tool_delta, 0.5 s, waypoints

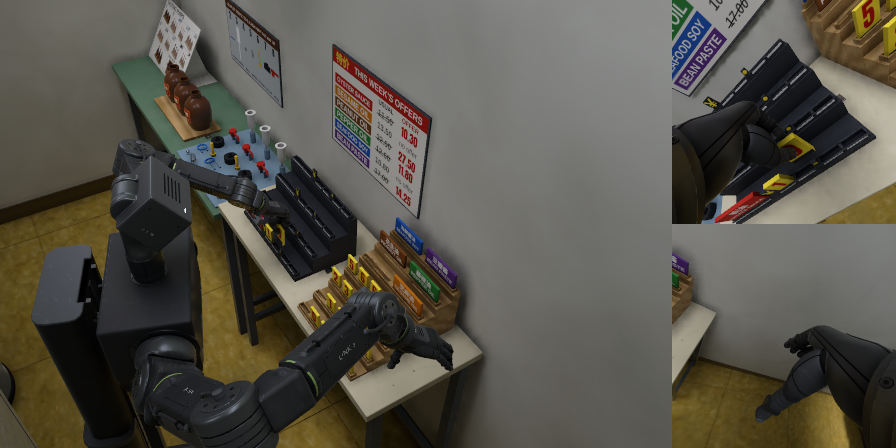R 156 938 663, 0 100 0, 98 0 19, 81, tips 13 -10 103, 18 89 104, 3 90 105, -11 90 102, -24 88 86. L -160 1219 1324, 1 100 1, -85 1 -53, 0, tips 13 -31 105, 14 -49 106, 6 -37 59, -8 -34 52, -18 -33 47. Base. Camera 1344, 0 67 74, 100 0 0

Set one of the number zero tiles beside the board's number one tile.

R500501500 L467501544500499500500t500496499i501504499m500500500r500500500l500500501 B500500500
